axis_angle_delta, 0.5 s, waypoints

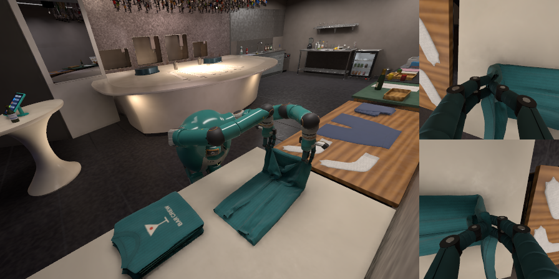R 408 204 204, 0 21 -98, -23 95 20, 0, tips 0 -11 145, 12 4 147, -12 5 147. L 614 255 206, -1 21 -98, 23 -95 -21, 0, tips 0 9 146, 12 -5 147, -12 -4 146. Base. Camera 1065 -534 788, -77 41 -48, 50 86 -6

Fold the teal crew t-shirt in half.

right position: 0.0 -0.1 0.0; rotation: -0.98 0.17 -0.04 0.5; thumb: 0.0 2.7 -1.6; index: 0.0 -2.1 -1.2; middle: 0.0 -2.1 -1.2
left position: 0.1 -0.1 -0.1; rotation: 0.96 0.26 0.07 0.1; thumb: 0.0 -2.8 -1.7; index: 0.0 2.2 -1.2; middle: 0.0 2.0 -1.1
base: 2.1 -8.2 0.1
